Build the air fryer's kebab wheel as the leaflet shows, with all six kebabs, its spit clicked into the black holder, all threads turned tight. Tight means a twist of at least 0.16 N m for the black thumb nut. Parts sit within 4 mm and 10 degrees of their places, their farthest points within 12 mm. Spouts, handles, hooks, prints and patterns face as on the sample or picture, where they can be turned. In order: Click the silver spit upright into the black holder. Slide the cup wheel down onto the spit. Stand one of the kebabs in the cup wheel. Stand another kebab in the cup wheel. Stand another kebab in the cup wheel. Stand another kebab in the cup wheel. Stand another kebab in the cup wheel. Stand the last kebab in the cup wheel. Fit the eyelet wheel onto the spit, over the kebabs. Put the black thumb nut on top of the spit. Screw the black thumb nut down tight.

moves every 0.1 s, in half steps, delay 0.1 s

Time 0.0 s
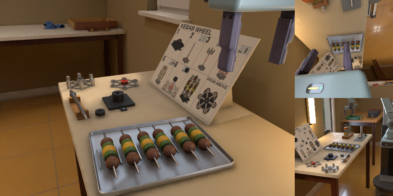C525 R524522315500600499409499458072e464449263

hold
B503500500
B513500500
B525500500
B537500500
B547500500
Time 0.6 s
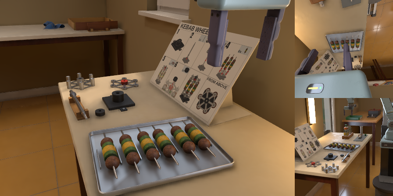C525 R521522322500600499409499458072e462449268

B554500499
B560500499
B560500500
B561500500
B557500500
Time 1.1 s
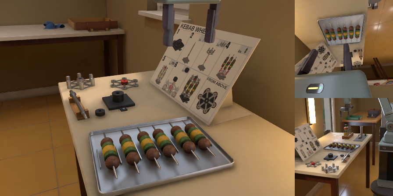C525 R508522350500600499409499459072e450449295

B552500500
B543501500
B533501499
B518499499
hold
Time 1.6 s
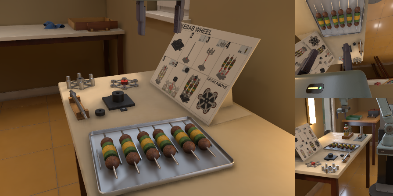C525 R498522372500600499409500459072e439449319

hold
hold
hold
hold
R489510511501500504500
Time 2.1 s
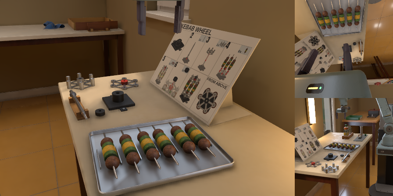C525 R498522372500600499409499459072e438449320

R476524528501500508460
R462540546501500515460
R449552557503500518460
R442560567503500520460
R438562570504500522471
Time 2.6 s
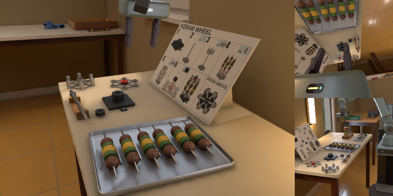C525 R488532383488599501410489459044e442451324

R440560569504500522500
R440562569503502520500
R440560569504502518500
R440558569505500519500
R440560569503500520500
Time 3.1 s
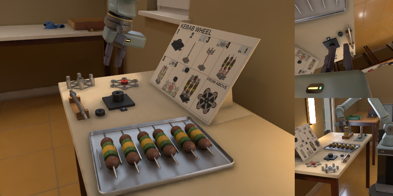C525 R471549402469595504413473459022e450458337

R442560568503502518500
R440560569502502516500
R438560570502502516500
R440560569504502516500
R442558567504500516500e525558555
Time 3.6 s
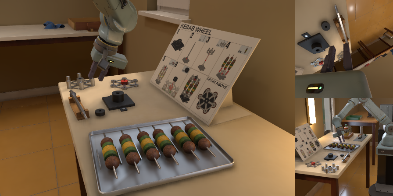C525 R455565421453588506418460459022e457470353

R443558566502500516500
R446554563501502515500
R460540547502502510500
R474524529502502506500
R490512512
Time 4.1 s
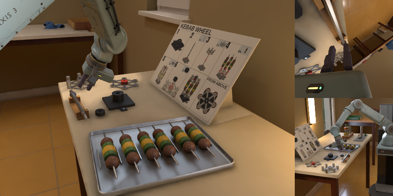C525 R441579436443582507424450459022e461486368

hold
hold
hold
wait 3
R492516501
R482532503
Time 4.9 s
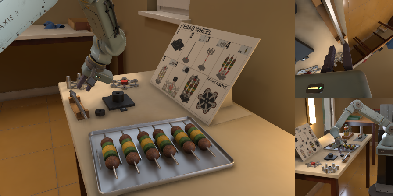C525 R440580437443582508423450459022e461487369

R472546504498500501500
R469552503
R475542503
R484528502
R494514500
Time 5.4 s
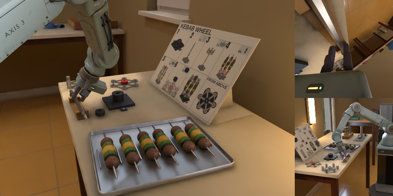C525 R433591438442581507424450460022e460493374

hold
R500500500
R500500500500500500479
hold
R501500502
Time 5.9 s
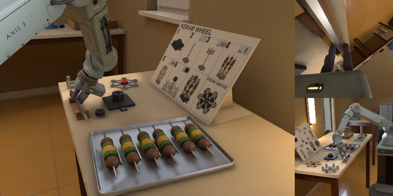C525 R433593438442581508424450459019e460494375

hold
hold
hold
hold
hold
R500482500
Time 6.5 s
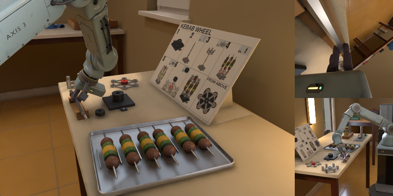C525 R433593438442581508424450460011e460494375

R500464500499498498500
R504450500495494491500
R510446503490490485500
R518450504484484474500
R529458504479480465500
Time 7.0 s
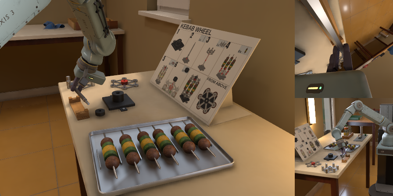C525 R434582439450586500422454458011e455488374

R538466505476478460500
R544472505474476458500
R546478504472476459500
R544482505472478459500
R546484504474476458500
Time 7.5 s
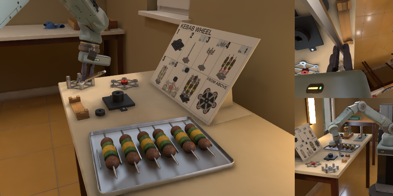C525 R446574440487595471418473449011e440488381

R544486505475476460500
R545486507472478459500
R545488507472478459500
R545488507472476459500
R543488507473478461500
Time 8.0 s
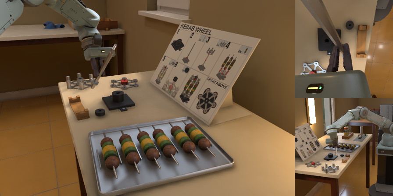C525 R458570442530582451424490436011e427497391

R541488508472478459500
R540490509472478459500
R538488509472478459500
R536488510475478460500
R527490509479482467500
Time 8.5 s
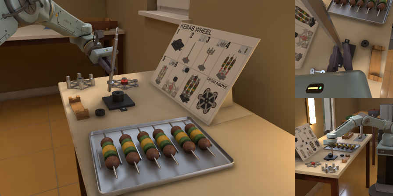C525 R469567444566550444436498423011e417510398

R517492506485488476500
R510496503491494488500
R503498501497498497500
hold
R500500500
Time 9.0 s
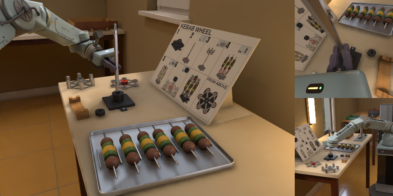C525 R472565445577534445442499419011e413516400

hold
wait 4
R501500497
hold
hold
hold
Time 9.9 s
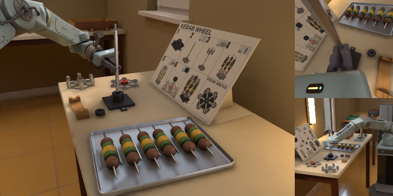C525 R473565445576534445442499419011e413516400

R500506500501498497500
R502514499
R502522499
R500526500
R500530500
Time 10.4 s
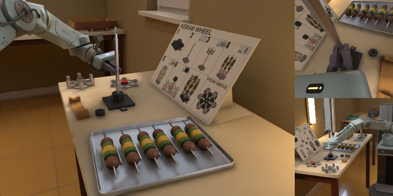C525 R473568445577534446443501418012e413517400

R500530500
R500516500
hold
hold
hold
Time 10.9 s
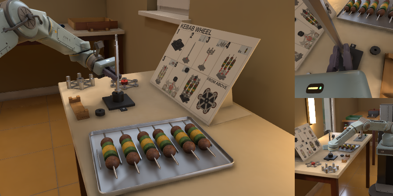C525 R473574445577534446443500418011e413521401

R499514498
R499530498
R500546500
R501562497
R501570497
R503572497
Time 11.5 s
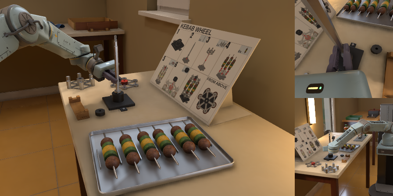C525 R472578445578532446443501418012e413525402

R503562497
R501550497
R501542497
hold
hold
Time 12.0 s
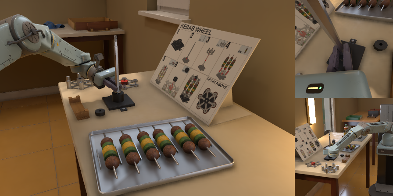C525 R473584445578531446443501418012e413530403

R501532497
R501522497
R501514497
R501506497502500506510
hold
hold
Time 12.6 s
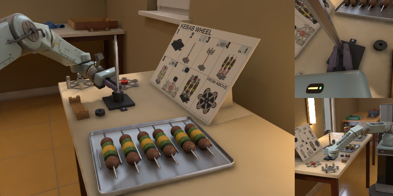C525 R473584445578532446443501418012e413529403

hold
R501506497
hold
hold
R489496506
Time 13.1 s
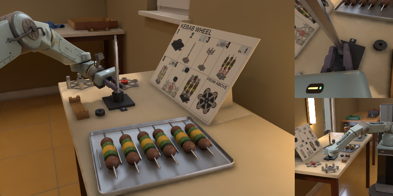C525 R473584445578533447443501418022e413528403

R473486514499500503500
R459476526500492504500
R449474536501484508520
R441482543500472517500
R435492550500462523500e477452489
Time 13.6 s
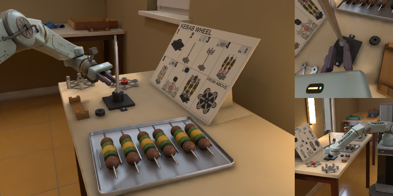C525 R465580450579536451448499415024e409526402

R428496554502456527500
R425500558503454526500
R422506561503456526500
R419512564503456526500
R419518564503456526500
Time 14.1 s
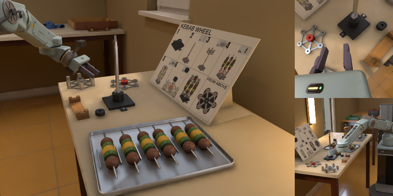C525 R445579465581556484486492401042e402515399

R419520562505456526500
R424522560505458524500
R435522554506462521500
R454518538504474518500
R472512523502484512500
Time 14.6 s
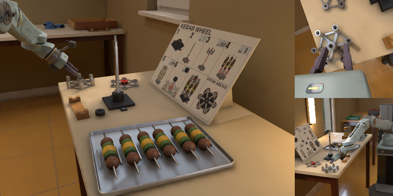C525 R423584482566573516527497404042e400514399

R488508513
hold
hold
hold
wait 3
R510512505
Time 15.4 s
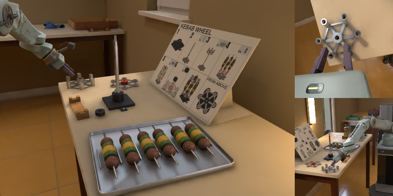C525 R420586485561577521534499406042e401515399

R521524511
R528534513
R526532514
R522528513
R516522509
